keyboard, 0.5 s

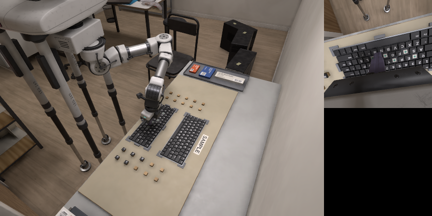R -104 775 671, -18 98 10, 51 0 86, 0. Base. Camera 807, -4 71 70, 100 5 0

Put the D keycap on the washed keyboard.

> a11 r23 s90 k5 l8 z32
